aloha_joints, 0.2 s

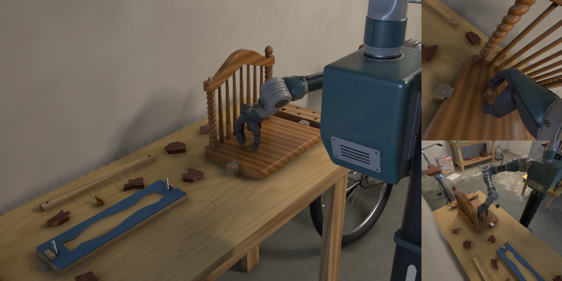R joints 61 53 -81 117 31 -76 80, 518 -154 857, 0 0 -100, 98 -17 0, 43, tips 15 18 124, 24 76 125, 6 76 125, -10 40 66, -22 39 60. Torso joints 696. Base. Camera -336 868 1558, 63 -63 -46, -72 -69 -5
[1.061, 0.924, -1.420, 2.043, 0.544, -1.332, 1.397, 0.45, 0.015, 0.018, 0.124, 0.024, 0.076, 0.125, 0.006, 0.076, 0.125, -0.010, 0.040, 0.066, -0.022, 0.039, 0.060, 0.696, 0.000, 0.000, 0.000]

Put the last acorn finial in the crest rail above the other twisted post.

[1.061, 0.924, -1.420, 2.043, 0.544, -1.332, 1.397, 0.40, 0.016, 0.022, 0.124, 0.022, 0.072, 0.125, 0.004, 0.072, 0.125, -0.009, 0.040, 0.066, -0.021, 0.039, 0.060, 0.696, 0.000, 0.000, 0.000]
